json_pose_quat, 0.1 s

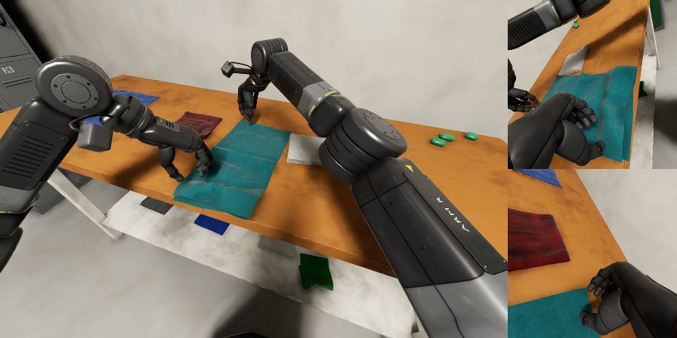R 783 -97 926, 0 0 -100, 97 25 0, 32, tips 15 23 124, 21 71 125, 4 70 125, -13 71 121, -28 73 109. L 504 70 926, 0 0 -100, -26 97 0, 32, tips 15 -23 124, 21 -70 125, 4 -70 125, -12 -71 122, -27 -73 109. Head -10 30. Camera 206 -15 1212, 71 -15 -69, -16 -99 4
{"right": {"position": [0.783, -0.097, 0.926], "rotation": [0.001, 0.613, 0.790, 0.000], "gripper": 0.032, "thumb": [0.015, 0.023, 0.124], "index": [0.021, 0.071, 0.125], "middle": [0.004, 0.070, 0.125], "ring": [-0.013, 0.071, 0.121], "little": [-0.028, 0.073, 0.109]}, "left": {"position": [0.504, 0.070, 0.926], "rotation": [0.000, -0.130, 0.992, 0.001], "gripper": 0.032, "thumb": [0.015, -0.023, 0.124], "index": [0.021, -0.070, 0.125], "middle": [0.004, -0.070, 0.125], "ring": [-0.012, -0.071, 0.122], "little": [-0.027, -0.073, 0.109]}, "head": [-0.171, 0.519]}

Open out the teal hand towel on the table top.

{"right": {"position": [0.783, -0.096, 0.925], "index": [0.021, 0.070, 0.125]}, "left": {"position": [0.504, 0.071, 0.925], "thumb": [0.015, -0.023, 0.125], "index": [0.021, -0.071, 0.125]}, "head": [-0.173, 0.519]}
